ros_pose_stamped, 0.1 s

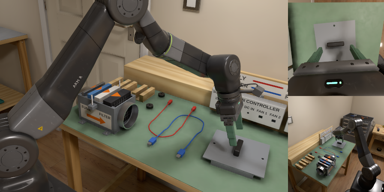R 571 -405 84, 4 -33 -94, -99 -11 0, 92. Base. Camera -202 -552 588, 74 48 -47, 56 -82 4
pose: {position: {x: 0.5709, y: -0.4048, z: 0.0842}, orientation: {x: 0.735, y: -0.656, z: 0.128, w: 0.114}}
gripper: {position: 0.0921}
base: {forward: 0.0000, left: 0.0000, turn_left: 0.000}

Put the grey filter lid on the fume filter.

pose: {position: {x: 0.5720, y: -0.4078, z: 0.0742}, orientation: {x: 0.735, y: -0.656, z: 0.128, w: 0.114}}
